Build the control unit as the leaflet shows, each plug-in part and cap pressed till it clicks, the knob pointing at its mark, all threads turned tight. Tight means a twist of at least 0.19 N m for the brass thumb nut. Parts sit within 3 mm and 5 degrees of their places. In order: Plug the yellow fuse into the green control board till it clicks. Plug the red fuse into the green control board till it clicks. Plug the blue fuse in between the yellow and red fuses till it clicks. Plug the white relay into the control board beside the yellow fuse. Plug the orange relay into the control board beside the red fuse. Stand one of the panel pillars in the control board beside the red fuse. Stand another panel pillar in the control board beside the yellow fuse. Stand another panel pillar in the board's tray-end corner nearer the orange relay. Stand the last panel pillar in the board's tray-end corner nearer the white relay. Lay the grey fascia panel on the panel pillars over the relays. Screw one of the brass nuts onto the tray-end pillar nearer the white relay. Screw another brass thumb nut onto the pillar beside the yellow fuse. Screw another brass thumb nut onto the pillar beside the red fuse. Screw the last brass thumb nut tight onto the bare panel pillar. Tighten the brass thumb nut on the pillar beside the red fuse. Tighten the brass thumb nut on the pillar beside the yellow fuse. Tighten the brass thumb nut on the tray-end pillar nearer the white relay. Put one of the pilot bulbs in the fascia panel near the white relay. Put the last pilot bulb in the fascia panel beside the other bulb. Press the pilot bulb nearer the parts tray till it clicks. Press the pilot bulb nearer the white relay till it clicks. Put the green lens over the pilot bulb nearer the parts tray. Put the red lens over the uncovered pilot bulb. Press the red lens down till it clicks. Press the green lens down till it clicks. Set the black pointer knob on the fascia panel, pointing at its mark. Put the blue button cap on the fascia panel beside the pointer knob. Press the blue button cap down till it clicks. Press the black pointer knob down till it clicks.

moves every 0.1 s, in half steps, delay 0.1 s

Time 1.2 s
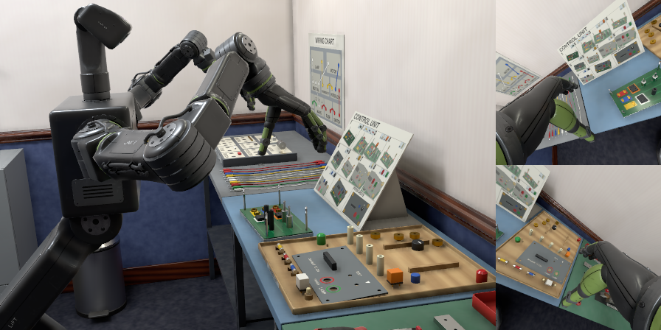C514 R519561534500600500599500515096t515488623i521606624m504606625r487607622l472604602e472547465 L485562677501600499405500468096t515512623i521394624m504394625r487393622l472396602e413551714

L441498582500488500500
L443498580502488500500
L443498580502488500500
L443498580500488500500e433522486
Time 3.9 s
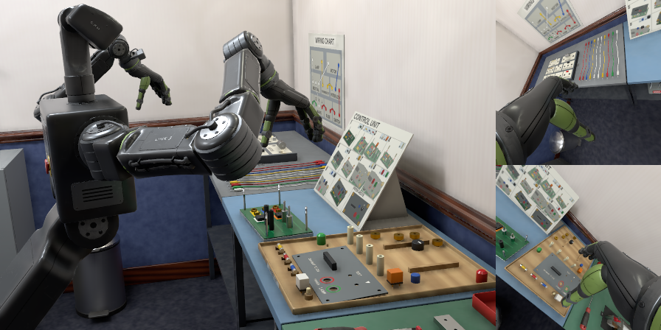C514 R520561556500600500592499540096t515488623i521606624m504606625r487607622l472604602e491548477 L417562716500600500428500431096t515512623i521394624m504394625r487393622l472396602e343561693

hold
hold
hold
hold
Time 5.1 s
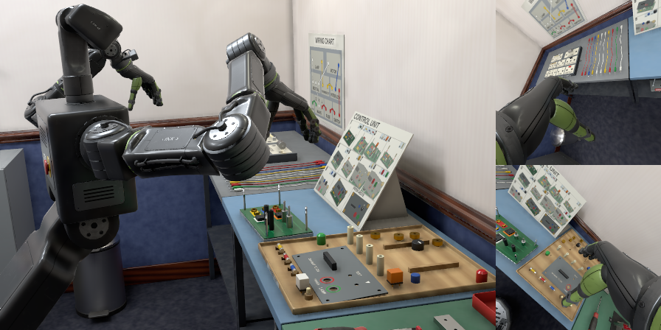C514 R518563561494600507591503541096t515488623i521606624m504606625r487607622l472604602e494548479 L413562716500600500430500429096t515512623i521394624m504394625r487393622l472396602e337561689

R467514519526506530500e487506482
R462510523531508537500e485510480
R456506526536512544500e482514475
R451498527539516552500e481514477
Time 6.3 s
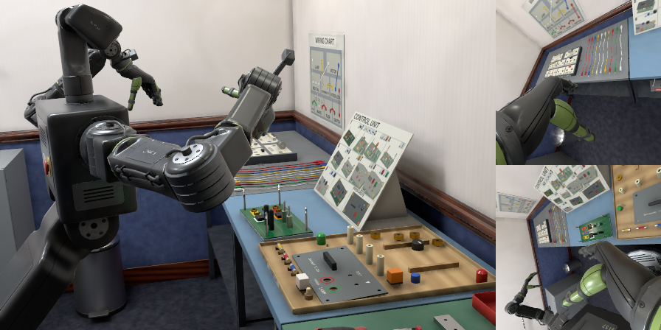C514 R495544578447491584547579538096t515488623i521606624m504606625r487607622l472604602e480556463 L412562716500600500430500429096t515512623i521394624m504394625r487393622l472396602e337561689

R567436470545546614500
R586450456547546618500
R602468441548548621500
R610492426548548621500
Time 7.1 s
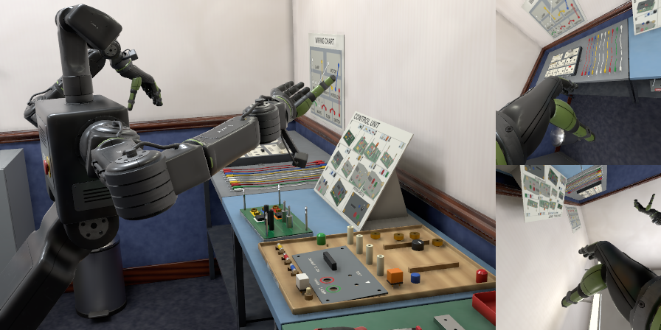C514 R538536550583461540469528591096t515488623i521606624m504606625r487607622l472604602e459555452 L412562716500600500430500429096t515512623i521394624m504394625r487393622l472396602e337561689

R553598389553556607500
R530608393551556601500
R507612398550558595500
R486608405549558588500e458478494
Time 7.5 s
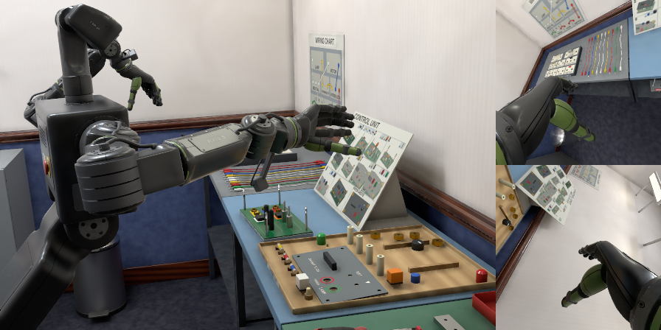C514 R549560525596529499508477597096t515488623i521606624m504606625r487607622l472604602e449552449 L412562716500600500430500429096t515512623i521394624m504394625r487393622l472396602e337561689

R471600413548558582500e460472496
R459588423545558576500
R451578434540558567500
R446568445535554560500
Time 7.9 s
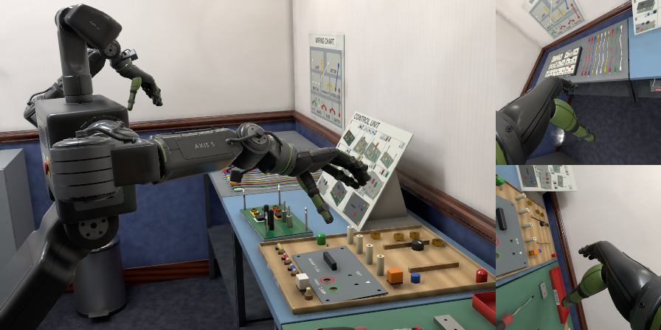C514 R540583506558580485563467570096t515488623i521606624m504606625r487607622l472604602e440547448 L412562716500600500430500429096t515512623i521394624m504394625r487393622l472396602e337561689

R446556457530548553500
R447546466525544546500
R452536472520538539500
R459528480517532533500
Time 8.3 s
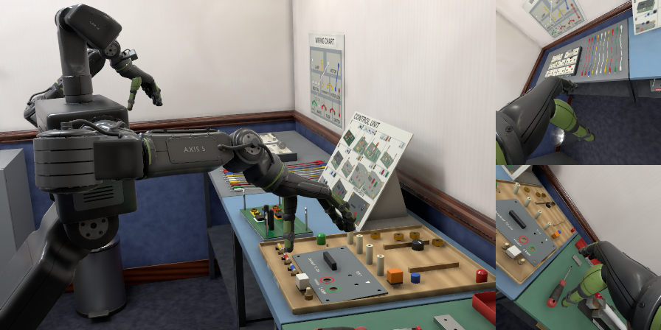C514 R527596497519598492592485537096t515488623i521606624m504606625r487607622l472604602e435544448 L412562716500600500430500429096t515512623i521394624m504394625r487393622l472396602e337561689

R468520485512526526500
R477512490507520517500
R487506494504512511500
R494504499
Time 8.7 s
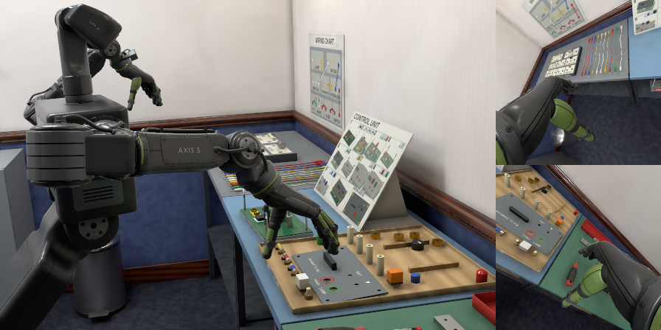C514 R519600494502600499598498519096t515488623i521606624m504606625r487607622l472604602e432542448 L412562716500600500430500429096t515512623i521394624m504394625r487393622l472396602e337561689

hold
R502500500
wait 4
R504498503
hold
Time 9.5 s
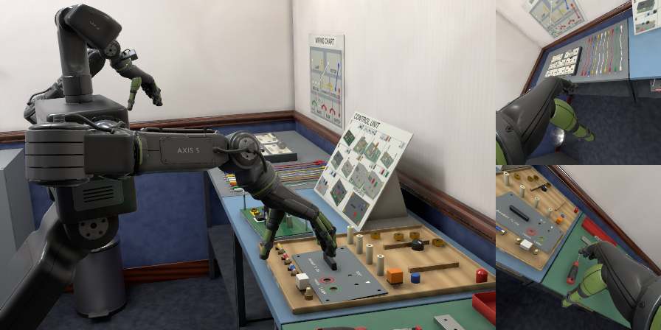C514 R519600494501600500598500518096t515488623i521606624m504606625r487607622l472604602e432541448 L412562716500600500430500429096t515512623i521394624m504394625r487393622l472396602e337561689

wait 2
Rm500498500
Ri498500500m500481499r500489501l500498501
Ri496500500m500456485r500458494l502476507
Ri495500500m502444462r502436467l506446496
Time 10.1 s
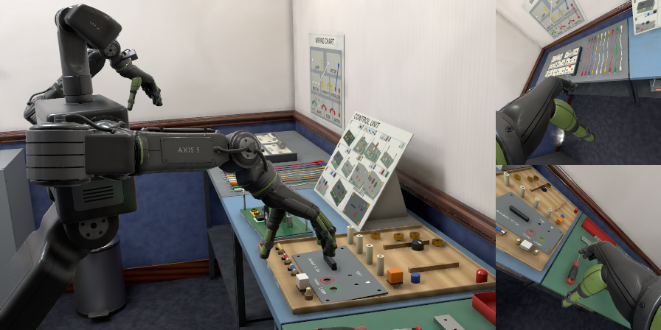C514 R519600494501600500598500518096t515488623i520606624m504595625r487600622l472603603e432541448 L412562716500600500430500429096t515512623i521394624m504394625r487393622l472396602e337561689

Rm502458456r503448447l507438468
Ri498500500m502481468r502475456l504462454
Rl502488463
Rm500499494l500501483
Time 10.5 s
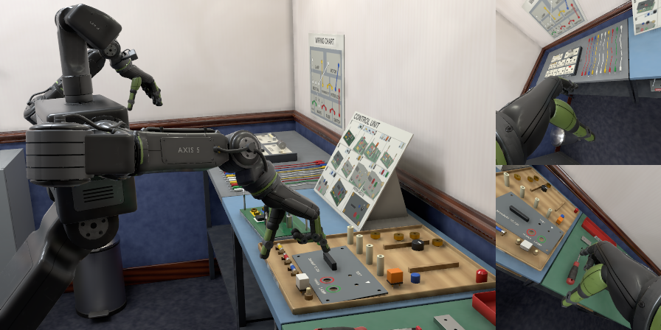C514 R519600494501600500598500518071t515488623i516604624m506544580r490539572l478538570e432541448 L412562716500600500430500429096t515512623i521394624m504394625r487393622l472396602e337561689

Rm500500495r500501495l501500494
R504492501
R504478501r500500498
R501464506r500500499
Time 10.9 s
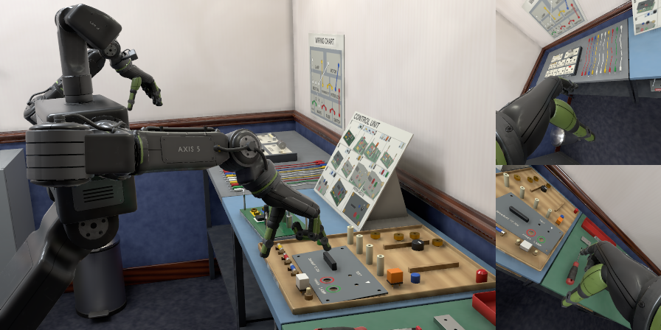C514 R519599494501600500598499518072t515488623i516605624m506543574r490540567l479539560e432541448 L412562716500600500430500429096t515512623i521394624m504394625r487393622l472396602e337561689

R500452512t500501500i500499500
R501456520t500512501i500489501r500501499
R500470526i500488501
R499486530t500515501i500485501
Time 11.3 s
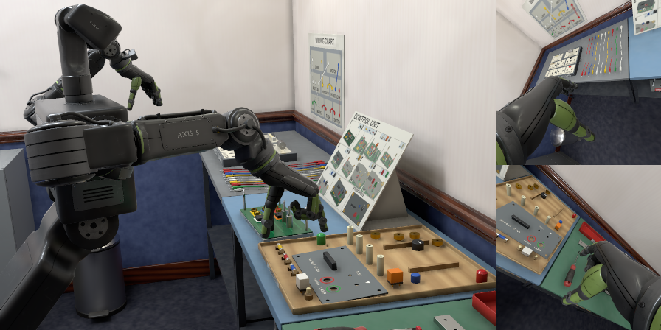C514 R519590497501600500598499518062t515494624i516598625m506543574r490540566l479539560e432541448 L412562716500600500430500429096t515512623i521394624m504394625r487393622l472396602e337561689

R499496530t500513500i500486500
R499500530t500513500i500486500
R499500530t500513500i500488500
R499498530t500512500i500488500
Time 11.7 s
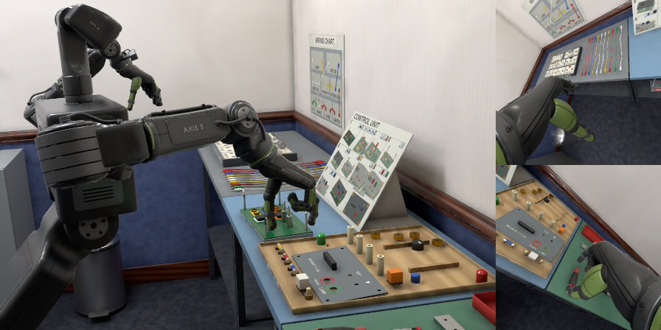C514 R518589504501600500598500518037t515510624i516581625m506543574r490540566l479539560e436542448 L412562716500600500430500429096t515512623i521394624m504394625r487393622l472396602e337561689

R499500532t500510500i500488500
R501500531t500509500i500489500
R499500530t500509500i500496500
R499500530t500504500i499498500
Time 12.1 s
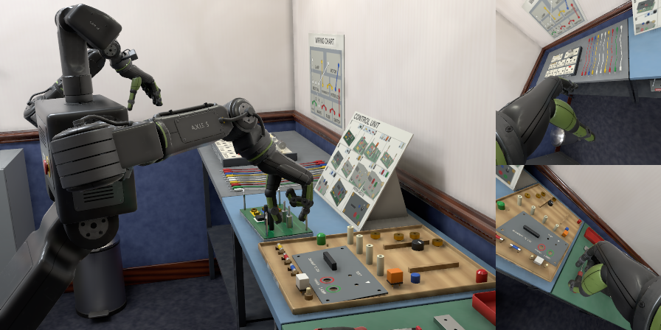C514 R518589510500600500598500518018t515523624i516567625m506543574r490540566l479539560e442543449 L412562716500600500430500429096t515512623i521394624m504394625r487393622l472396602e337561689

R499500530t501511497i501487496m500500499r500500498l500500499
R499500530t500503500i500498500m500500501r500500499l500501500
R499500530t501515496i502486496m500500499r500500499l500500499
R499500530t499496501i499505502m500500501r500500501l500500501
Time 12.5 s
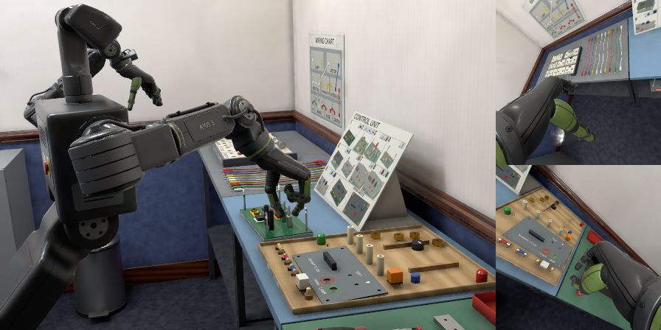C514 R517589517500600500598500518006t516531623i516561624m506543574r490540565l479539559e448545450 L412562716500600500430500429096t515512623i521394624m504394625r487393622l472396602e337561689

R499500532t500511497i501489497m500500498r500500499l500500499
R499500532t499493502i498508502m500500501r500500501l500500501
R499502532
R499502534
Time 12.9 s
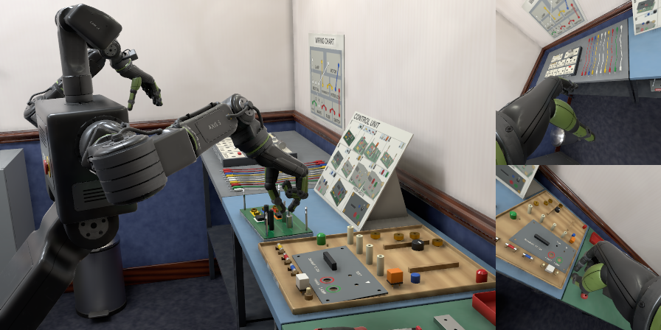C514 R517589524500600500598500518001t515535623i516558624m506543574r490540566l478539559e456549451 L412562716500600500430500429096t515512623i521394624m504394625r487393622l472396602e337561689

R499504536
R498504538
R498506540
R498508542
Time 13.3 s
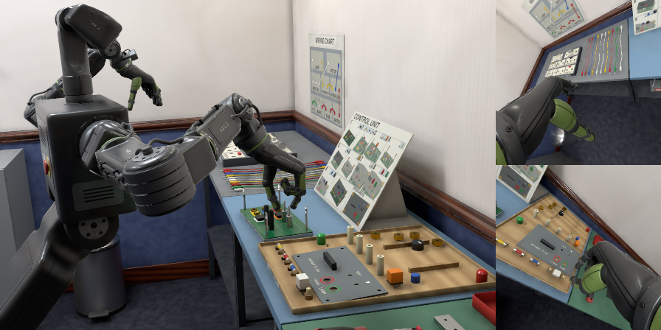C514 R516590531500600500598500518009t515529624i515564625m506543575r490540566l478539560e465554455 L412562716500600500430500429096t515512623i521394624m504394625r487393622l472396602e337561689

R497508544
R496510550
R496514554
R495520562
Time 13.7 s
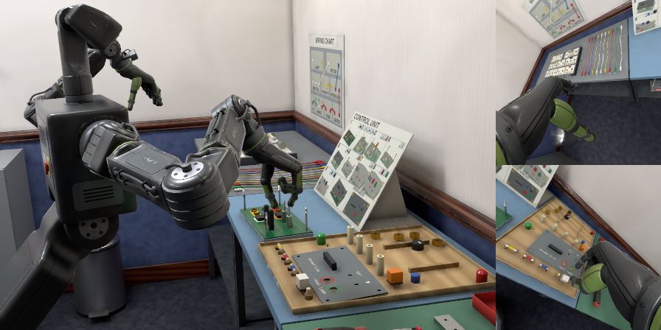C514 R515592542500600500598500518010t515529624i515564625m506543575r490540566l478539560e478563462 L412562716500600500430500429096t515512623i521394624m504394625r487393622l472396602e337561689

R495526572
R493534584e568548587
R492542592e562548600
R492548596e554536599
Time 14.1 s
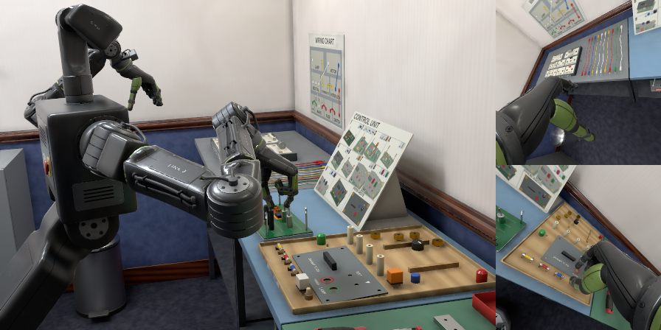C514 R514599559499600500598500518010t515529624i515564625m506543575r490540566l478539560e492573478 L413562716500600500430500429096t515512623i521394624m504394625r487393622l472396602e337561689

R492554596e542530595
R490554594e532530596
R490554592
R492558578
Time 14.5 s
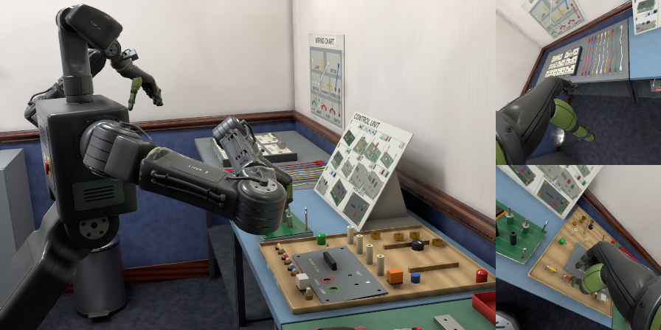C514 R512610580499600500598501518010t515529624i515564625m506543575r490540566l478539560e502581499 L413562716500600500430500429096t515512623i521394624m504394625r487393622l472396602e337561689

R493562558
R497554534
R498540512
R500524500
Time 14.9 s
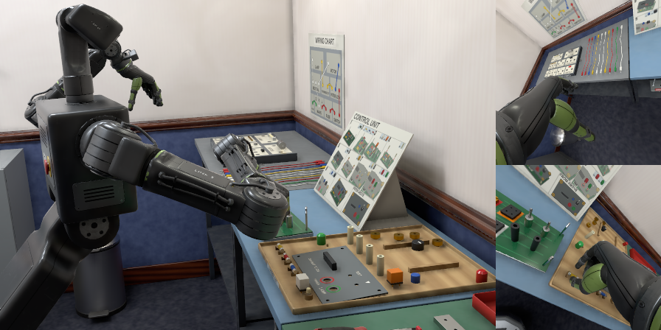C514 R511622591499600500598501518010t515529624i515564625m506543575r490540566l478539560e503589512 L413562716500600500430500429096t515512623i521394624m504394625r487393622l472396602e337561689

hold
hold
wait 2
R499498496
hold
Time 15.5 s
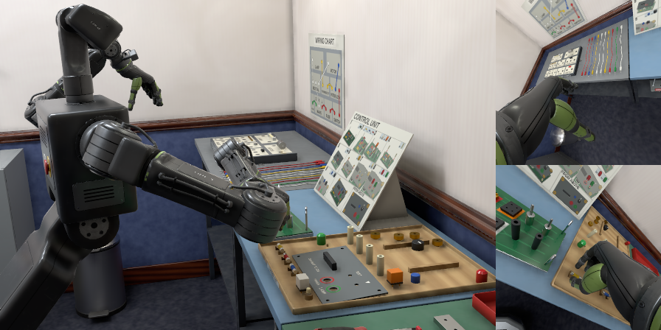C514 R511625591499600500598501518010t515529624i515564625m506543575r490540566l478539560e502590512 L413562716500600500430500429096t515512623i521394624m504394625r487393622l472396602e337561689

R499498496
hold
hold
R501500496
R505506491
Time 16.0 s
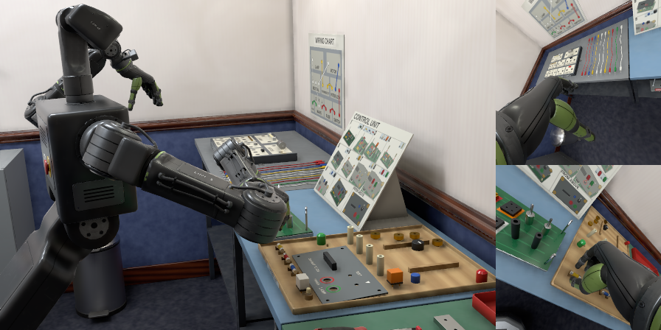C514 R510624591499600500598501518010t515529624i515564625m506543575r490540566l478539560e502590512 L413562716500600500430500429096t515512623i521394624m504394625r487393622l472396602e337561689

R513512484
R520520477
R524526475
R517530480e493500477
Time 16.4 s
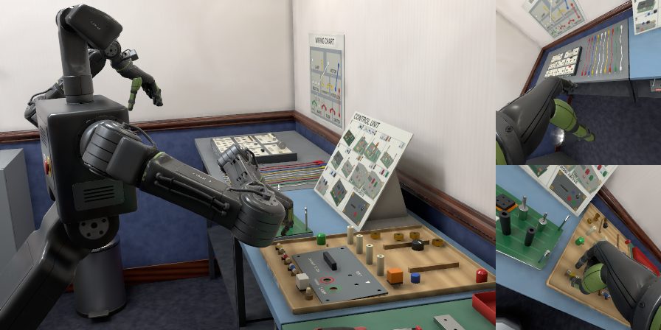C514 R514628587499600500598501518010t515529624i515564625m506543575r490540566l478539560e501591508 L413562716500600500430500429096t515512623i521394624m504394625r487393622l472396602e337561689

R508532489e494504487
R503530496e495508495
R500524498
hold
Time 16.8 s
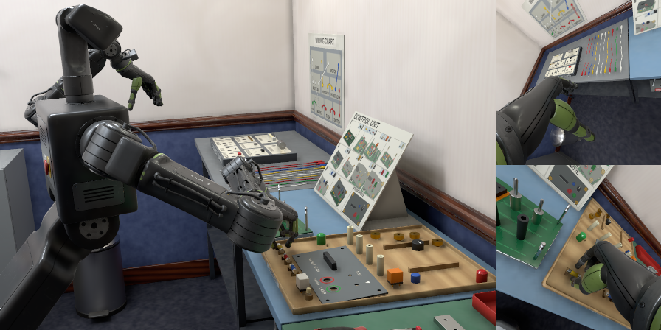C514 R515634586499600500598501518010t515529624i515564625m506543575r490540566l478539560e499592504 L413562716500600500430500429096t515512623i521394624m504394625r487393622l472396602e337561689

R500502498
hold
Rt500505500i500496500
hold
hold
